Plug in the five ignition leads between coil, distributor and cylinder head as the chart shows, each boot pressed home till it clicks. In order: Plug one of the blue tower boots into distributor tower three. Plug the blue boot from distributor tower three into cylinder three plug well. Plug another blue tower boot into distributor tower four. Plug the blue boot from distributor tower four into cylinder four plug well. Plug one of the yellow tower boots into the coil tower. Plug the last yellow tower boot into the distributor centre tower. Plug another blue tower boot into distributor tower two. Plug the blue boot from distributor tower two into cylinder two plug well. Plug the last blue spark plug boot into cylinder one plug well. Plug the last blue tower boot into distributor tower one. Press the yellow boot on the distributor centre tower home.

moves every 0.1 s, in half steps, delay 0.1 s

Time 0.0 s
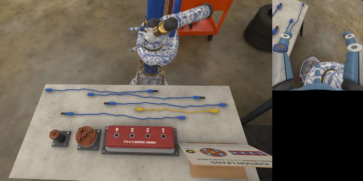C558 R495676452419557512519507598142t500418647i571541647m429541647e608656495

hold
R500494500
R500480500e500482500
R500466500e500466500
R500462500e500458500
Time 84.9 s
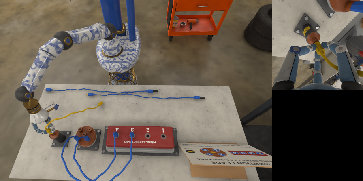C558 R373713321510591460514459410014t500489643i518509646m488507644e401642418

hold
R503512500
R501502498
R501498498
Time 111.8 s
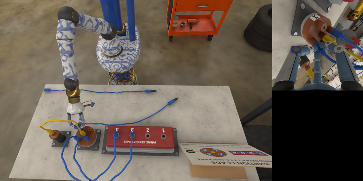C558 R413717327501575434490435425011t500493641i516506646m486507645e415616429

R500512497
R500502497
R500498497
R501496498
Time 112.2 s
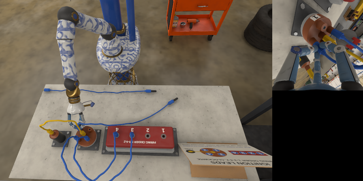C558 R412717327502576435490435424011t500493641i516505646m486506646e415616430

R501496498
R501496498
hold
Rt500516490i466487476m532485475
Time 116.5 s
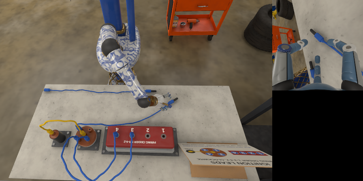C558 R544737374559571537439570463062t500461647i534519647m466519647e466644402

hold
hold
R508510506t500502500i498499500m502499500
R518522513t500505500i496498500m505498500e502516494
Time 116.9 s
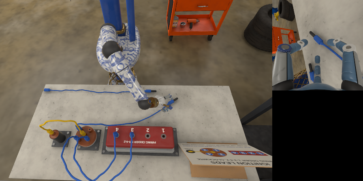C558 R545738374560571537440571463062t500461647i534519647m466519647e466645402

R525530516t500505500i496498500e509520494
R525530516t500505500i496498500m505497500
R525530516t500505500i496498500m505497500
R522526514t500505500i496498500m505497500
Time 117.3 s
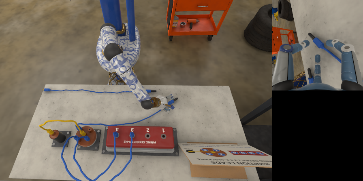C558 R549743377560571537440571464052t500466647i530517647m471517647e468648401

R514518511t500505500i496498500m505497500
R510512507t500505500i496498500m505497500
R506510505t500505500i496498500m505497500
R502508501t500505500i496498500m505497500
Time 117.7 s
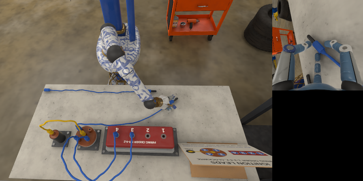C558 R553748379561571537440571463037t500474647i524513646m477513647e471652400

R500508500t500505500i496499501m505498500
R500510500t500505500i496500501m505498500
Rt500505500i496500501m505499500
Rt500505500i496501501m505499500
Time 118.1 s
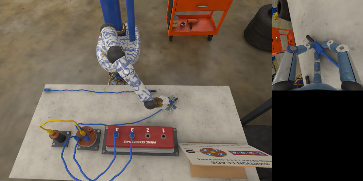C558 R553749379561570537440571463025t500479647i520508646m483508646e471652400

Rt500500499i498502501m500502501
Rt500504498i496501499m505500498
Rt500508497i492499497m509497496
R500502503t500509497i490498496m511497495
R500494503i491498496
R499484502m509496496
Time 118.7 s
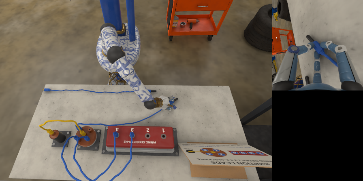C558 R553749379561570537440571463020t500482646i518507646m485507646e471652400

R500470500m510495495
R500462500t500503498i490496495
R500460500
R498466499
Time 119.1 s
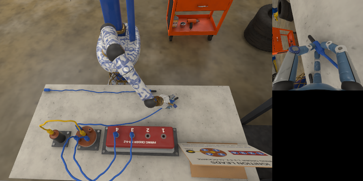C558 R553743379561571537440571463019t500484645i517507646m485507646e470647402

R498478499i490497496
Rm511496495
hold
hold
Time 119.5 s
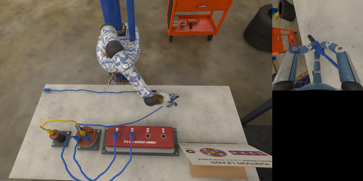C558 R553739379560571537440571463019t500484645i517507646m485507646e470645402

R497486498493494502500t500505498i488496494m513495493
R493470492486490505500t500510496i482492490m519492489
R485458484478484509500i481492489m520491488
R478454473473478510500
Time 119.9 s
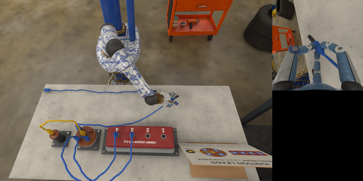C558 R552735378557574535440567456017t500485645i517507645m485507646e471640405

R473456467470476510500
R471458466470476510500
R469460464472476511500
R466464462472476511500i481493490m520492488
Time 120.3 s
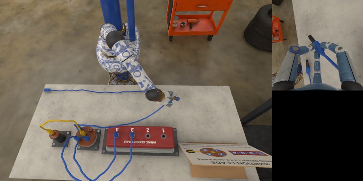C558 R546726371546585527446550433017t500485645i517507645m485507646e472632410

R467466460472476511500
R466466459470476510500
R467468460470478510500
R466470459470478510500
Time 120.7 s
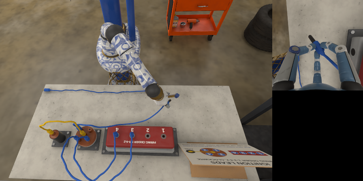C558 R538719362536592515456531416017t500485645i517507645m485507646e471627413

R466470459472476511500
R466470459472476511500
R467472457470478510500i480493489m521493488
R467472457470478510500
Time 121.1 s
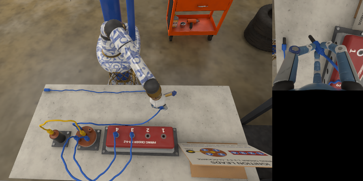C558 R531713353527596500470509405017t500485645i517507645m485507646e470623416

R467474457469476511500
R468474456469476511500
R467474455470476510500
R467476455470476510500
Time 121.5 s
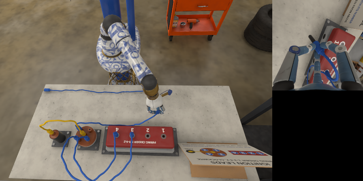C558 R524707343522596483487485402017t500486645i517507645m485507646e469619419

R467478455470478510500
R468478453470478510500
R468480453470478510500
R469482451470476510500t500507497i479494489m522494488
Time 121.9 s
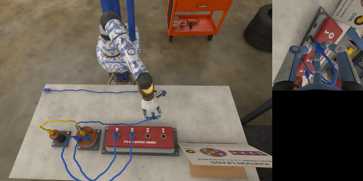C558 R516703332519592466506464407017t500486645i517507645m485507646e466617421

R473482450470476510500
R473488450470478510500
R479496452473480510500m521494488
R484504458477482508500i480495490
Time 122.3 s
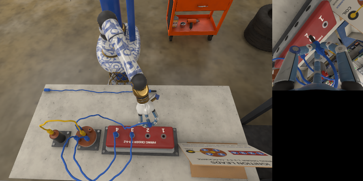C558 R511700321520585450524447419017t500486645i517507645m486507646e463617420

R492514471484488505500
R496520485488492503500i479495489m522494488
R500516493
R500510497
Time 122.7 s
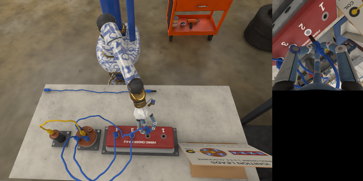C558 R509702316521580444533440427017t500486645i517508645m486507646e463619418

Rt500506497
R499502502
hold
hold
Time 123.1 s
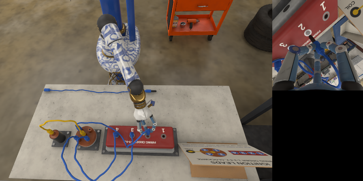C558 R509704315521579443533439428017t500486645i517508645m486507646e463619418

R502504501
R502508501501500498500m522495488
R500510503
R499510502501500498500t500505498
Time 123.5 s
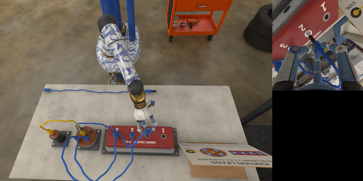C558 R509705315522579443532439428017t500486645i517508645m486508646e463620417

R500512503501500498500
R500514500
R500516500
R500518500
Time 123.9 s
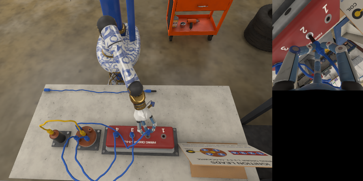C558 R509708316522580444532440427017t500486645i517508645m486508646e463621416

R500520500i478495489
R500518500
R500512500
Rm522494487
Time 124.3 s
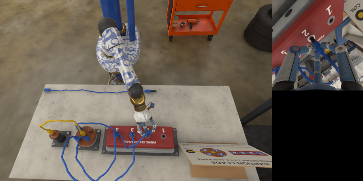C558 R509712315522580444532439427017t500486645i517508645m486508646e464622415

Rt500504498
hold
R499504502t500507497i473492484m527491483
R500510500t500516492i465486474m535485472
R500516500t500516491i464486472m536485470
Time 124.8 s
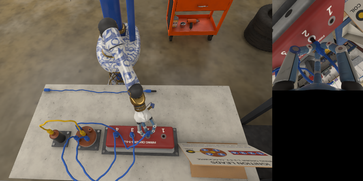C558 R509712316522579444532439427016t500486645i517508645m486508646e464622415

R500524500500500500500m537485470
R501526498
R500528500t500514493i465486474m535485472
R501534498t500513493
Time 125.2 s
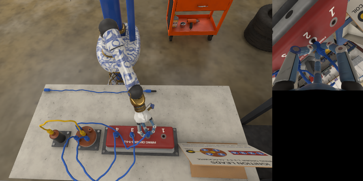C558 R509714316523579443532439428015t500489643i516509645m486509645e465623414

R501540498t500519487i469482477m531481475
R501536498
R501528498
Rt500515491i468485477m532485476
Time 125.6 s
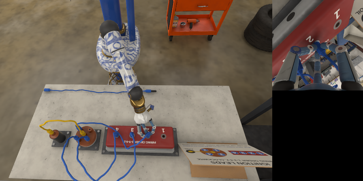C558 R509719316523579443532439428011t500493641i516507644m486506645e466625413

R501504496
R501494496
R502490494m533486476
R501488496
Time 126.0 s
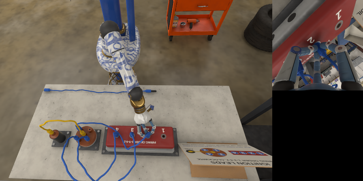C558 R509719316522580444532440427011t500492642i516506644m486505645e466625413

Ri467488477m533488476
R502490497
Rm534489475
hold
Rt500512493i475489484m527491483
R501494498498500499500t500504498i490497496m510497496
R500498500500500500500t500499500i500501500m499500500
Rt500499500i501501500m499501500
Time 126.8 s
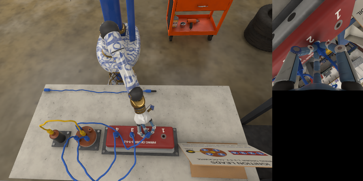C558 R509719316522580444532440427013t500490643i517505645m485504646e466625413

R500498500t500498500
R498492506t500498500i501501500m499501500
R496486512t500493501i504504500m495504500
R492476524501502498500t500484502i510509500m489510500
R489468534504504498500t500479503i514511501m486512500
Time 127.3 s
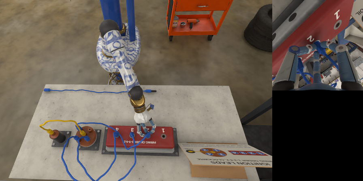C558 R509717318522580444532440427024t500484644i521508645m481507646e465621416

R489470542510514493500t500482502i512509501m487510501
R489478544520522487500t500489502i506505501
R489486547524526485500
R490492550525528484500t500497500
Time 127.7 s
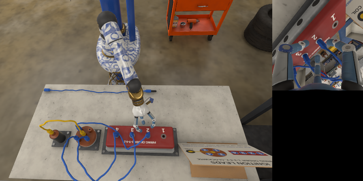C558 R506711327522583449519446418059t500463647i533518647m467518647e462615422

R491496551523528482500i500501500
R493500550522526484500
R490502550524526485500
R491504551525528484500e479488512
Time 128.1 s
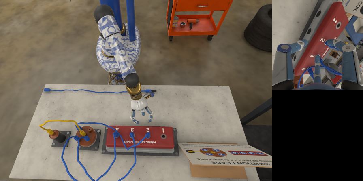C558 R505711336523588457499457410062t500461646i533519647m466519647e460612425

R493506550525528484500
R491508548524526485500
R493510550524526485500
R494512551525526484500
